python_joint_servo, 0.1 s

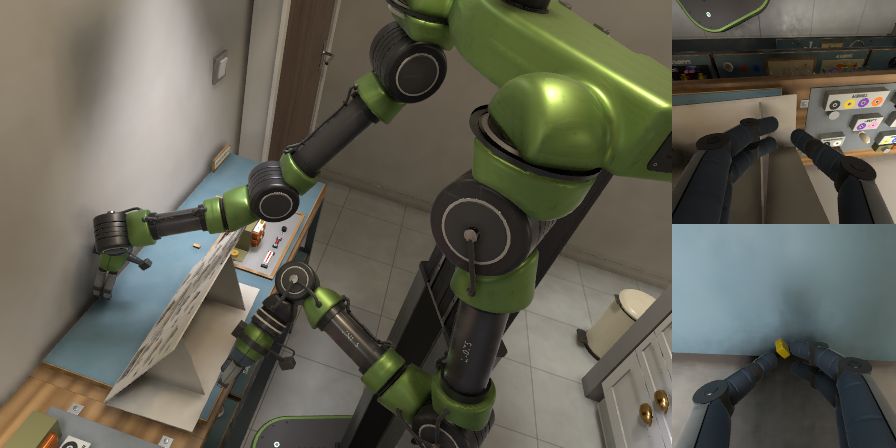R joints -5 28 47 -35 -75 -64, 652 -220 50, 22 10 -97, 11 99 13, 13, tips 0 -16 146, 12 15 147, -12 14 146. L joints -47 -20 122 -53 -99 -75, 360 101 182, 34 0 -94, 45 88 16, 13, tips 0 16 145, 12 -14 147, -12 -14 146. Torso joints 832. Base. Camera 398 635 1021, -23 -75 -62, -97 13 21
right.servo_j([-0.090, 0.490, 0.820, -0.618, -1.307, -1.116])
right.gripper.move(0.013)
right.move_thumb(0.000, -0.016, 0.146)
right.move_index(0.012, 0.015, 0.147)
right.move_middle(-0.012, 0.014, 0.146)
left.servo_j([-0.820, -0.355, 2.127, -0.923, -1.730, -1.305])
left.gripper.move(0.013)
left.move_thumb(0.000, 0.016, 0.145)
left.move_index(0.012, -0.014, 0.147)
left.move_middle(-0.012, -0.014, 0.146)
torso.move(0.832)
base.move(0.000, 0.000, 0.000)

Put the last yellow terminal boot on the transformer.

right.servo_j([-0.090, 0.502, 0.781, -0.623, -1.281, -1.103])
right.move_index(0.012, 0.016, 0.147)
right.move_middle(-0.012, 0.015, 0.147)
left.move_thumb(0.000, 0.015, 0.145)
left.move_middle(-0.012, -0.014, 0.147)
